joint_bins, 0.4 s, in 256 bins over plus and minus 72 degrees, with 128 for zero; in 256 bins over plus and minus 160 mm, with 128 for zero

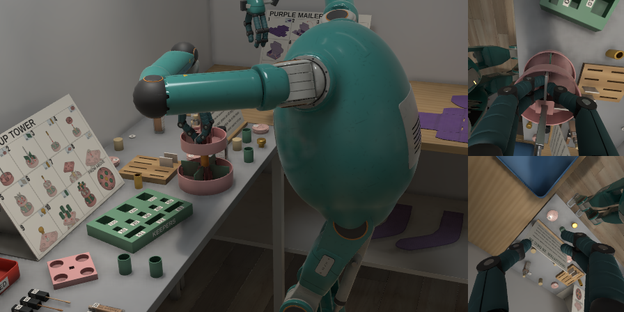R joints 97 100 -60 122 116 -100 -87, 338 -331 307, -1 0 -100, -72 69 1, 46, tips 0 -32 145, 12 31 147, -12 31 147. L joints 88 62 -66 126 -82 88 85, 342 133 162, -9 -5 -100, 100 3 -9, 0, tips 0 8 144, 12 -7 146, -12 -7 146. Torso joints 468. Base. Camera -414 1702 914, 35 -84 -42, -93 -37 -4

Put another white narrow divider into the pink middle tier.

128 128 128 128 128 128 128 93 128 128 128 128 128 128 128 128 128 128 128 128 128 128 128 128 12 128 141 133 128 115 132 128 116 132 128 128 128 128
